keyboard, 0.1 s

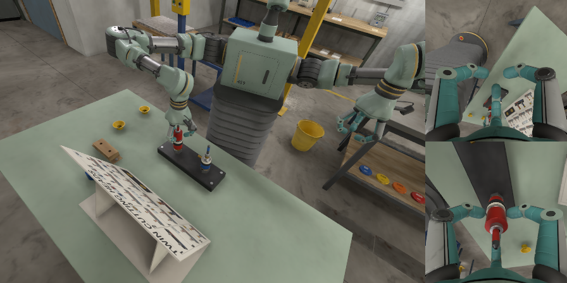R -64 566 572, 0 100 0, -99 0 -11, 42, tips 0 -29 132, 25 14 132, -24 14 132. L 489 370 456, -1 100 0, 40 1 -92, 29, tips 0 22 133, 19 -11 132, -20 -11 132. Base. Camera 685, 10 71 70, 99 -13 0

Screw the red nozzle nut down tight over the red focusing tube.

R> w1 q12 x1 L> x1
